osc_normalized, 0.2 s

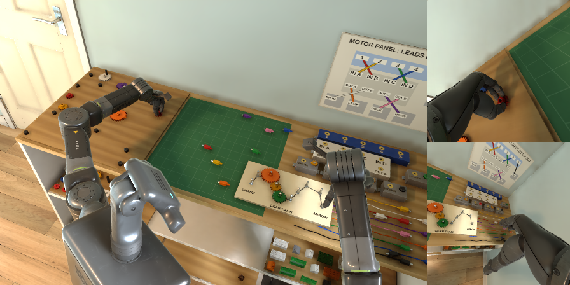R 564 -216 324, 0 0 -100, 100 0 0, 96, tips 15 -12 123, 21 106 124, 4 106 125, -13 107 122, -28 104 102. L 564 638 30, 1 0 -100, -83 -55 0, 12, tips 14 -31 124, 23 -59 125, 6 -57 124, -9 -40 61, -21 -40 55. Base. Camera -67 -378 1058, 48 50 -72, 75 -67 4

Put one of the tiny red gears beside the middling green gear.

[0.002, 0.002, -0.001, 0.000, 0.000, 0.000, -1.00, 0.000, 0.000, 0.000, 0.000, 0.000, 0.000, 0.000, 0.000, 0.000, 0.000, 0.000, 0.000, 0.000, 0.000, 0.000, -0.004, 0.000, 0.046, 0.000, 0.000, 0.000, 1.00, 0.000, 0.000, 0.000, 0.000, 0.000, 0.000, 0.000, 0.000, 0.000, -0.003, 0.000, -0.008, -0.005, -0.002, -0.006, 0.000, 0.000, 0.000]
